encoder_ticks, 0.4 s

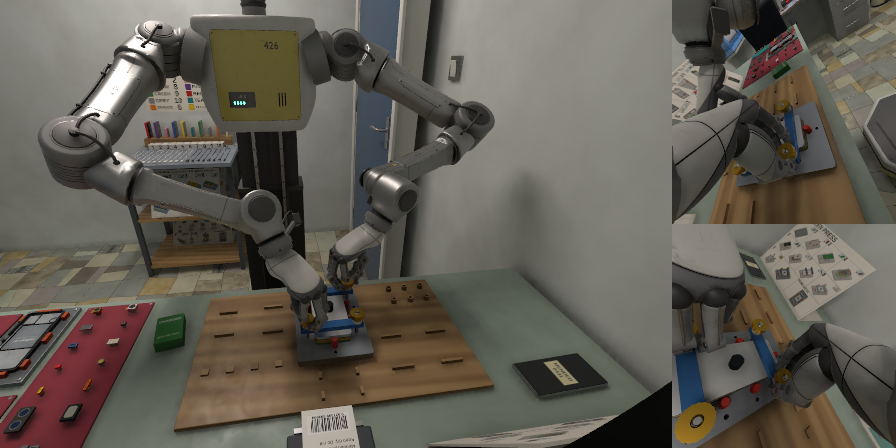R joints 61 25 -95 96 22 -49 72, 574 87 76, -1 0 -100, 77 63 -1, 19, tips 15 31 134, 25 65 135, 7 69 136, -11 44 67. L joints 30 61 -65 122 56 -41 -9, 465 188 77, 1 2 -100, -29 96 1, 20, tips 16 -32 134, 26 -69 135, 6 -68 135, -11 -44 66. Torso joints 840. Base. Camera 1088 63 544, -88 14 -45, 15 99 1
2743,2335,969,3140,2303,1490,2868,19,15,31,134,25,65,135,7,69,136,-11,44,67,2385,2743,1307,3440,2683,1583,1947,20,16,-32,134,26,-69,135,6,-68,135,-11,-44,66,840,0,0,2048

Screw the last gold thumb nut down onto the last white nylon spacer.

2740,2335,972,3142,2296,1482,2867,21,15,30,134,25,66,135,6,69,136,-11,44,68,2365,2735,1337,3438,2703,1569,1926,22,16,-31,134,25,-69,135,6,-69,134,-11,-44,68,841,0,0,2048
